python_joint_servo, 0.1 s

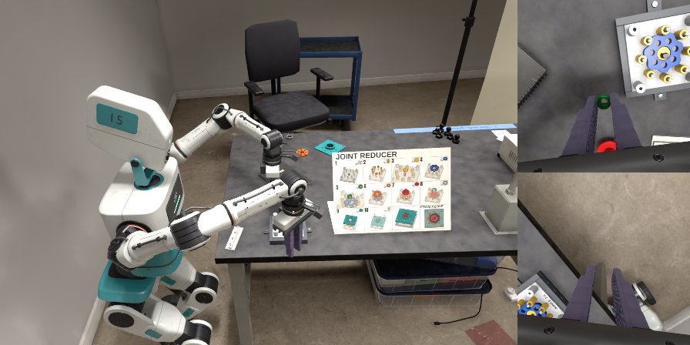R joints 128 21 -122 61 128 -94 74, 555 -195 121, 0 0 -100, -69 -73 0, 25. L joints 122 23 -107 81 119 -92 53, 492 116 82, -1 1 -100, -1 -100 -1, 20. Torso joints 210. Base. Camera 522 -1004 990, -6 82 -57, 100 3 -6
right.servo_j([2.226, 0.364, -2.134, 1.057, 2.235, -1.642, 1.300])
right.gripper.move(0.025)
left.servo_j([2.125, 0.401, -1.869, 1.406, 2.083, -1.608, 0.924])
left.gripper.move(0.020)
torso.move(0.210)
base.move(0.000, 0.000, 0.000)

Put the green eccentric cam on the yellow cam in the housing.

right.servo_j([2.226, 0.364, -2.133, 1.056, 2.236, -1.643, 1.299])
left.servo_j([2.118, 0.226, -1.911, 1.220, 2.137, -1.584, 1.239])
left.gripper.move(0.000)
